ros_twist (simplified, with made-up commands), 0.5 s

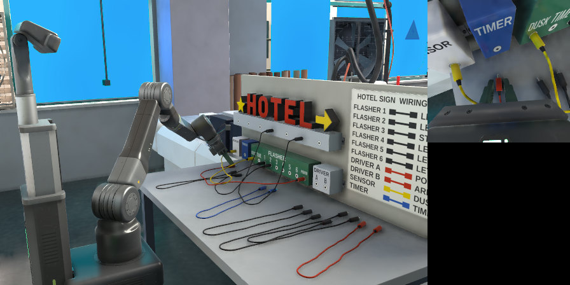R 675 339 887, 55 -17 -82, -31 -95 -1, 21. Base. Camera -210 -1261 1383, 44 87 -21, 89 -45 -2

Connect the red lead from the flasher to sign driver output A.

twist: {linear: {x: -0.003, y: 0.002, z: -0.019}, angular: {x: 0.00, y: 0.00, z: 0.00}}
gripper: {position: 0.021}
cmd_vel: {linear: {x: 0.000, y: 0.000}, angular: {z: 0.000}}
